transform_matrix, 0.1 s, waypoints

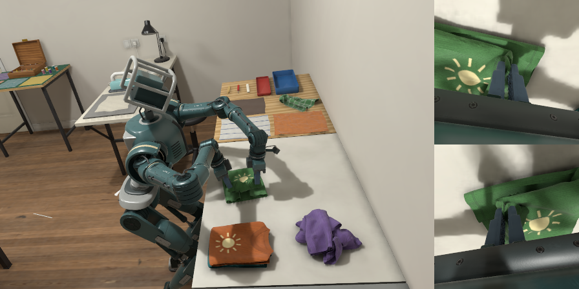R 347 -149 52, 26 5 -96, -16 99 0, 7. L 467 -134 51, -10 -2 -99, 17 -99 0, 7. Base. Camera 502 -1297 950, -13 85 -51, 99 7 -14
right matrix: -0.951 -0.163 0.261 0.347 -0.156 0.987 0.046 -0.149 -0.265 0.003 -0.964 0.052; gripper: 0.007
left matrix: 0.981 0.168 -0.100 0.467 0.167 -0.986 -0.019 -0.134 -0.102 0.002 -0.995 0.051; gripper: 0.007
base: 0.000 0.000 0.000

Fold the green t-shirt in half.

right matrix: -0.953 -0.156 0.261 0.346 -0.150 0.988 0.044 -0.153 -0.264 0.003 -0.964 0.046
left matrix: 0.980 0.168 -0.104 0.468 0.166 -0.986 -0.026 -0.138 -0.106 0.008 -0.994 0.045
